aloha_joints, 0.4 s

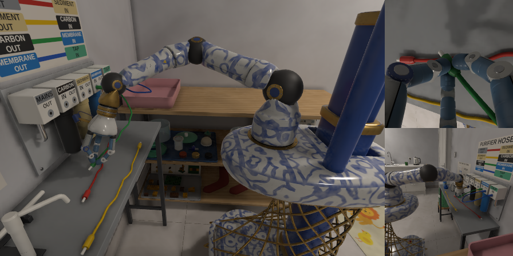R joints 41 74 73 90 116 -47 -20, 643 96 834, 25 39 -89, -45 -76 -46, 6, tips 0 -7 143, 12 6 146, -12 5 146. Torso joints 496. Base. Camera 297 602 1226, 5 -89 -46, -100 -6 1
[0.724, 1.289, 1.268, 1.565, 2.020, -0.819, -0.354, 0.04, 0.000, -0.007, 0.143, 0.012, 0.006, 0.146, -0.012, 0.005, 0.146, 0.496, 0.000, 0.000, 0.000]

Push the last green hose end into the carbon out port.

[0.843, 1.129, 1.261, 1.773, 1.952, -0.644, -0.067, 0.00, 0.000, -0.001, 0.141, -0.004, -0.001, 0.136, 0.006, 0.000, 0.136, 0.496, 0.000, 0.000, 0.000]
